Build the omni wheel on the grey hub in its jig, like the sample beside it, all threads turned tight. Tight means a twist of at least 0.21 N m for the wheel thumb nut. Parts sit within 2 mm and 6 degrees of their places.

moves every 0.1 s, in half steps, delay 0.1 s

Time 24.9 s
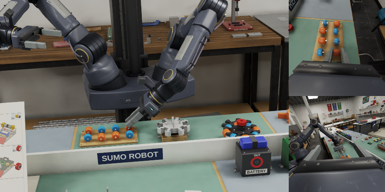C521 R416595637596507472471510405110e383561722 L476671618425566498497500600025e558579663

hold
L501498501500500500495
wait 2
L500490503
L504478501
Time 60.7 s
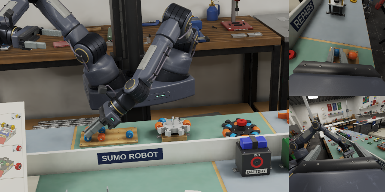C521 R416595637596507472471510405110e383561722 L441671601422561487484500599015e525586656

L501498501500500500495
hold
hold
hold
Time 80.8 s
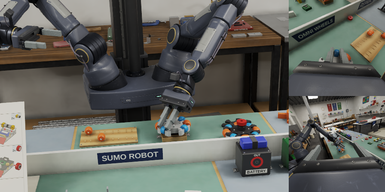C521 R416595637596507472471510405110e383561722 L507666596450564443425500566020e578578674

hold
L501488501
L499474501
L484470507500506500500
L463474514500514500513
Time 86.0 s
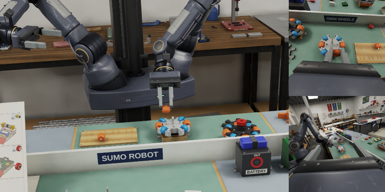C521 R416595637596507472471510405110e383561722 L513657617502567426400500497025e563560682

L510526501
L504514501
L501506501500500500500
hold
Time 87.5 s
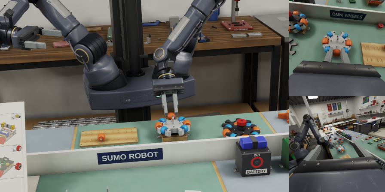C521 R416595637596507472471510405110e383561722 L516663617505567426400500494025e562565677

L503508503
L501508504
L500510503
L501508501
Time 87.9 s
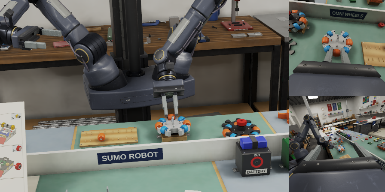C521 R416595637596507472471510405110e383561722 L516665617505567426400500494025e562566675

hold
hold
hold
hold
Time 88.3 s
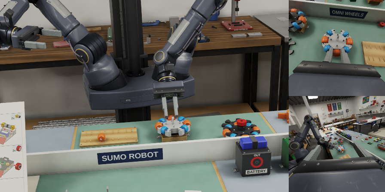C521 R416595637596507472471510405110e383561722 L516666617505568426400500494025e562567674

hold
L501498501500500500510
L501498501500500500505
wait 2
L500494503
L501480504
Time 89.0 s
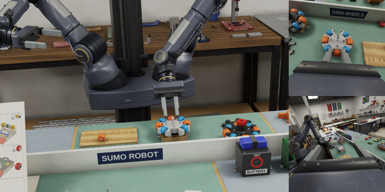C521 R416595637596507472471510405110e383561722 L516665617505568426400500494030e562567675

L487468498499510501500
L459462487497530500500
L425468475497556500503
L396480465497578500500
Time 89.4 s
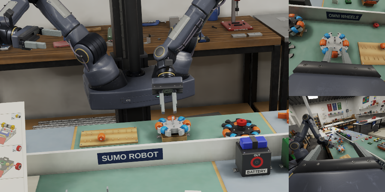C521 R416595637596507472471510405110e383561722 L510659615494567426400500508030e564563679

L376492462496594501500
L372500464496598504500
L369508466496602504500
L372514469496602504500
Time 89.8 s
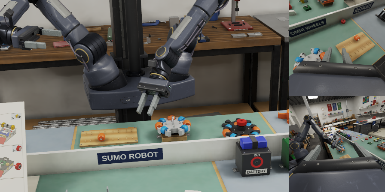C521 R416595637596507472471510405110e383561722 L485658607450565443425500566033e563570672

L374520472499598504500
L388526478499590504500
L411530487499572504500
L442532492499546501500
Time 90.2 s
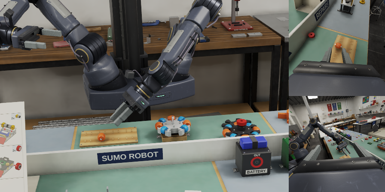C521 R416595637596507472471510405110e383561722 L463662602425563481475500597033e551580660

L469524497499522501500
L486514500
hold
hold
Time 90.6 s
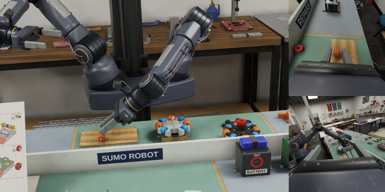C521 R416595637596507472471510405110e383561723 L454668601422562497497500600033e543590654

hold
L497506503
L493512504
L493516504
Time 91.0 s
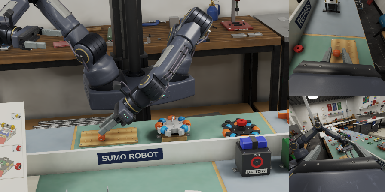C521 R416595637596507472471510405110e383561723 L453669601422562497497500600033e543591653

L496512501500498500495
L499508501
L500502503500500500500
L500500503500500500495
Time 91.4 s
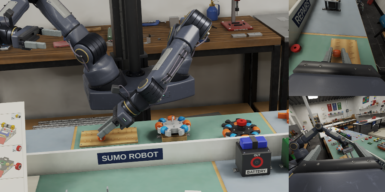C521 R416595637596507472471510405110e383561723 L452671601422562497496500600028e542593653

L501500501500500500500
L501500501500500500495
hold
L501500501500500500495
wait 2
L501490501
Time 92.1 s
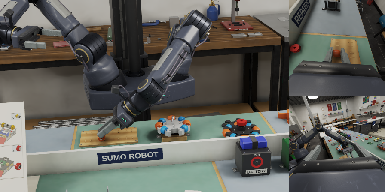C521 R416595637596507472471510405110e383561722 L452671601422562497496500600025e542593652

L504480501500498500500
L521468499500486500500
L545462495499468499500
L578456488499444499500
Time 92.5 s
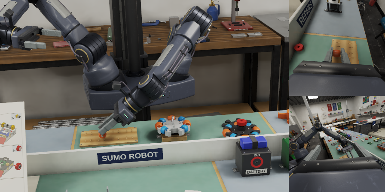C521 R416595637596507472471510405110e383561722 L456666600423562489486500599025e546586656

L601454485500424500500
L616458484501416499500
L622462484501412499500
L625468484501414499500
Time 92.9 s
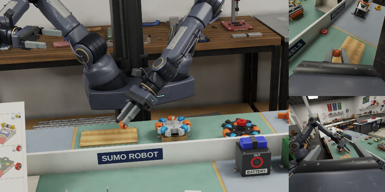C521 R416595637596507472471510405110e383561722 L478658596441563450435500576025e558572668

L627474487501412499500e501446550
L626484488501412499500e480454539
L620492491501414499500e470466524
L612508494501422499500e472486505
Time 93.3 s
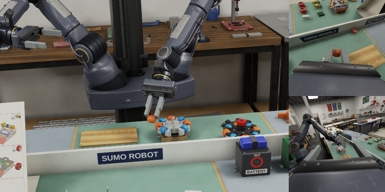C521 R416595637596507472471510405110e383561722 L501654594475564427405499532025e558564675

L592522496501434499500
L555532499500462500500
L524530499499484499500
L507522501
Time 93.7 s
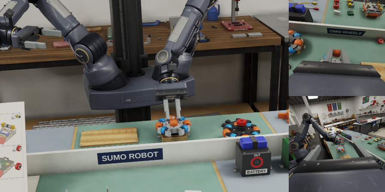C521 R416595637596507472471510405110e383561722 L517660593505564424400500493025e554564674

L501512501
L500506503
hold
hold
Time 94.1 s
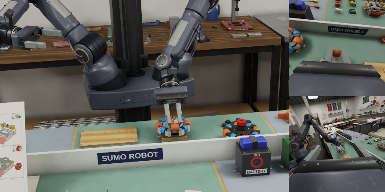C521 R416595637596507472471510405110e383561722 L517662593505564424400500493025e554566672

hold
L501500501
L501504499
L501506499
hold
L503502503
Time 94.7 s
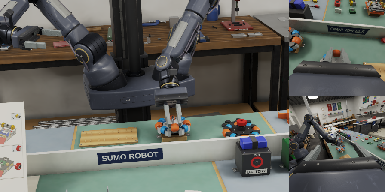C521 R416595637596507472471510405110e383561722 L517663593505564424400500493025e554566671

hold
L501504504
L500506503
L500510503
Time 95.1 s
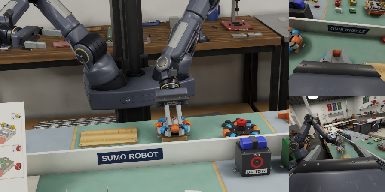C521 R416595637596507472471510405110e383561722 L517663593505564424400500493025e554567671

L501510501
L501508501
hold
hold
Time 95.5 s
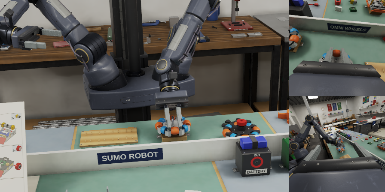C521 R416595637596507472471510405110e383561722 L517666593505564424400500493025e554568670

hold
L500498503500500500510
L500498503500500500505
hold
hold
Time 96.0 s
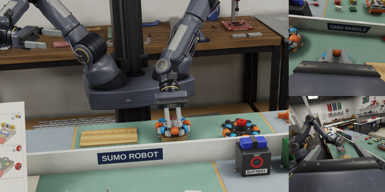C521 R416595637596507472471510405110e383561722 L517665593505564424400500493033e554568670

hold
hold
L503492503
L503478503
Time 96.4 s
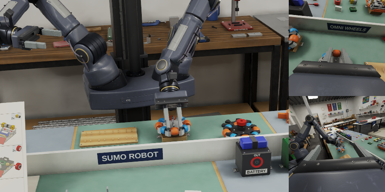C521 R416595637596507472471510405110e383561722 L517665593505564424400500493030e554568670

L513470507
L531472517
L559480532501498501515
L584484546501496501500
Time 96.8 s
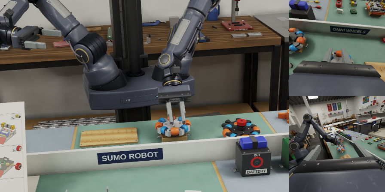C521 R416595637596507472471510405110e383561722 L523660596505565424400500493030e558563676

L601490555503496500500
L607496557503496500500
L611502556503496500500
L613506557503496500500
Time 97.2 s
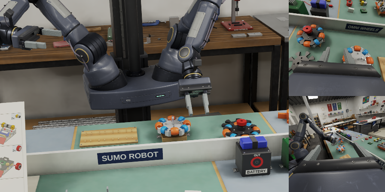C521 R416595637596507472471510405110e383561722 L544659607507566425400500490045e570559689

L614510556503494500500
L608514553503494500500
L600522545
L587528535501496501500
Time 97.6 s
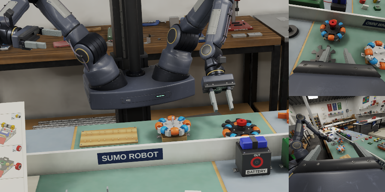C521 R416595637596507472471510405110e383561722 L567662617510567427401500487045e581559701

L565530520
L541528507
L518522499
L507512499
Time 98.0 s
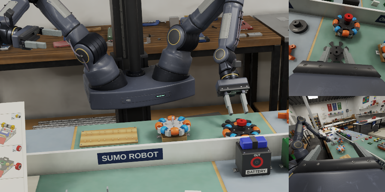C521 R416595637596507472471510405110e383561722 L576668619510568427401500486045e589564703

L501504499
hold
hold
hold
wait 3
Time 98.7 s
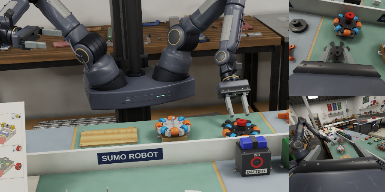C521 R416595637596507472471510405110e383561722 L576669619510568427401500486045e589565703

hold
L496508501
L493516499
L494524494
L500524492
L501520493
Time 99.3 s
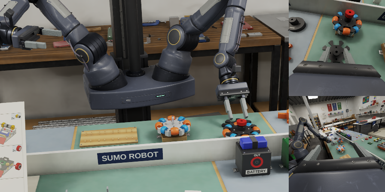C521 R416595637596507472471510405110e383561722 L576672618510568427401500486045e590567700

L501514496500500500494
L501506499
L501502499
hold
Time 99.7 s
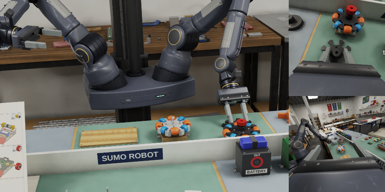C521 R416595637596507472471510405110e383561722 L576675617510568427401500486039e592571697

L500500503500500500494
hold
L500498503500500500494
hold
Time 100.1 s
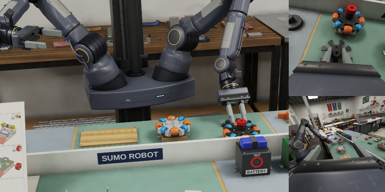C521 R416595637596507472471510405110e383561722 L576675617510568427401500486033e592571697

L500498500500500500494
hold
L500498503500500500494
hold
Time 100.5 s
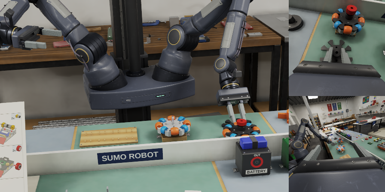C521 R416595637596507472471510405110e383561722 L576675617510568427401500486026e592570697

hold
hold
L500488503
L501474504
L500454503
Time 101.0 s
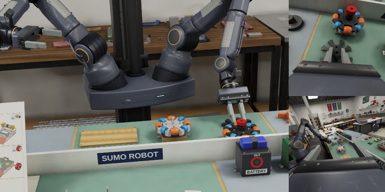C521 R416595637596507472471510405110e383561722 L576673617510568427401500486026e591569699

L497438503
L492414500
L484394498
L477396497500502500500
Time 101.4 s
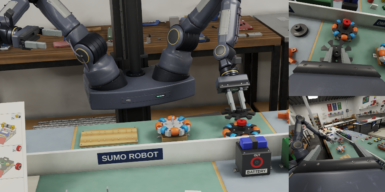C521 R416595637596507472471510405110e383561722 L575660617510568427401500486026e584560704

L473416496
L472428494500502500500e435460531
L465436493500502500500e443470528
L455444491500504500500e450476521
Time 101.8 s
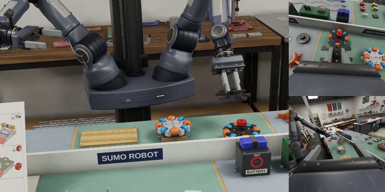C521 R416595637596507472471510405110e383561722 L568641615509568427401500487026e566547714

L448450490499504499500e462482515
L444456488500504500500e483490514
L421468485500506500500
L394482481500510500500
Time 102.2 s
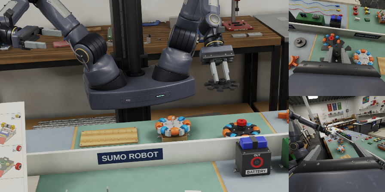C521 R416595637596507472471510405110e383561722 L556632613507568427400500490026e561545717

L376504476500510500500
L379526476500510500500
L384548476499510501500
L396562479499508501500
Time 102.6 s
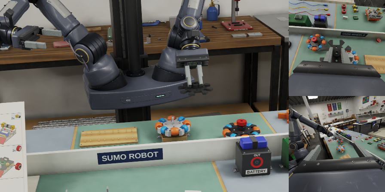C521 R416595637596507472471510405110e383561722 L531637607502568427400501497026e553545705

L414570484499506501500
L436570490499506501500
L465556495
L486540500
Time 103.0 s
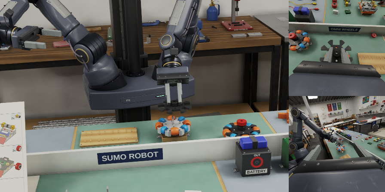C521 R416595637596507472471510405110e383561722 L517651604499568426400500501026e547552689

L496524501501500501500
L501514501
L501506501
hold
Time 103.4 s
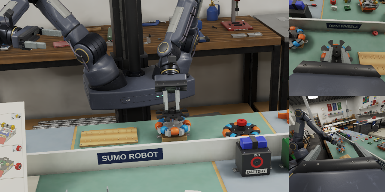C521 R416595637596507472471510405110e383561722 L516655604499568427400500501026e547553685

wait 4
L503498503
hold
hold
L501498504
hold
hold
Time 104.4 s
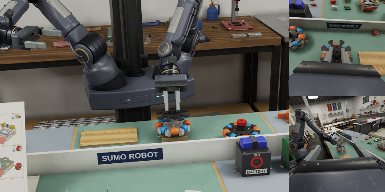C521 R416595637596507472471510405110e383561722 L516655604499568427400500501026e548554685

L503502503
L501504504
L501506504
L503506503
L503506503
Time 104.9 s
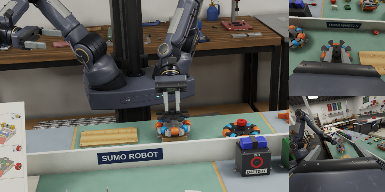C521 R416595637596507472471510405110e383561722 L516656605499568427400500501026e548554685

L501506501
L500506503
L501508501
L503506503
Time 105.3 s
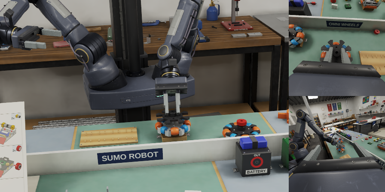C521 R416595637596507472471510405110e383561722 L516658605499568427400500501026e548555683

L503504500
L503500503
hold
L501498507
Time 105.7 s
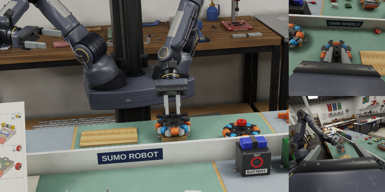C521 R416595637596507472471510405110e383561722 L516659604499568427400500501026e548556682

L500500506
L499500504
L499500501
L500498500
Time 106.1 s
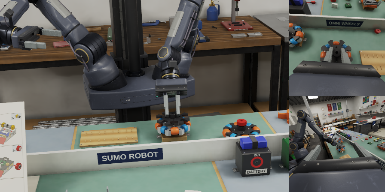C521 R416595637596507472471510405110e383561722 L516659605499568427400500501026e548556682

L503498500
L504500501
L503502503
L501506504
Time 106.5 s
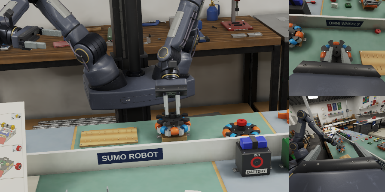C521 R416595637596507472471510405110e383561722 L516659604499568427400500501026e549556682

L501508504
L503508503
L501506501
L501506501
